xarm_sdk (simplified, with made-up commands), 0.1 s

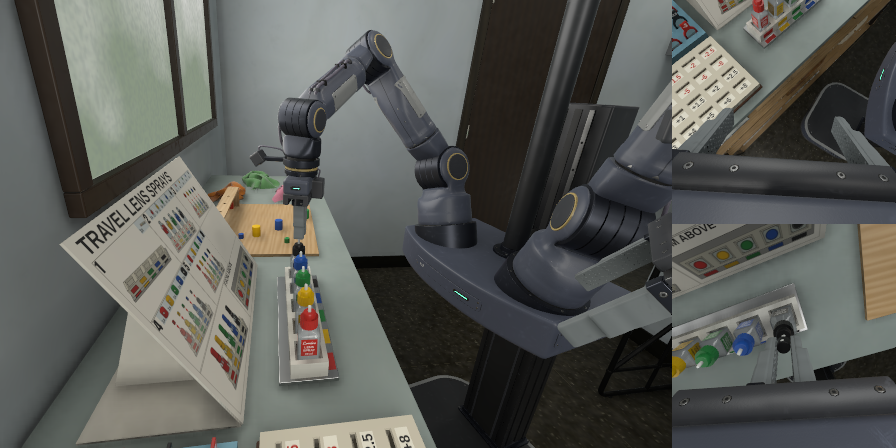R 485 -104 136, 0 0 -100, -46 -89 0, 14. L 336 352 234, 27 -52 -81, -89 -46 0, 110. Base. Camera 678 508 410, -38 -85 -37, -92 39 6
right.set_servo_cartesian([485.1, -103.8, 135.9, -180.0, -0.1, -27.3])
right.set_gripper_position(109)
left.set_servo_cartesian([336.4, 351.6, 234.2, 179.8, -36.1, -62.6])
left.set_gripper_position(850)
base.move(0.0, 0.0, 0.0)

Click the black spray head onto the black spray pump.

right.set_servo_cartesian([484.5, -103.5, 122.4, -179.9, -0.2, -27.3])
right.set_gripper_position(54)
left.set_servo_cartesian([336.4, 351.6, 234.2, 179.9, -36.1, -62.7])
base.move(0.2, -0.1, 0.0)
